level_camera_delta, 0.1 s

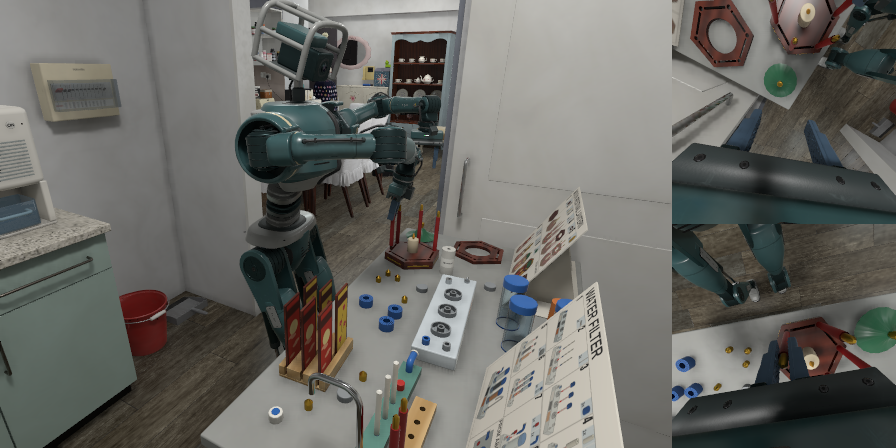R 192 456 1230, -18 98 9, 44 0 90, 13. L 325 324 1415, 0 100 0, -98 0 21, 60. Base. Camera 1436, 0 37 93, 100 -1 0

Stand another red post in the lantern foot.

R500501500500500500487 L500500500 B500500500
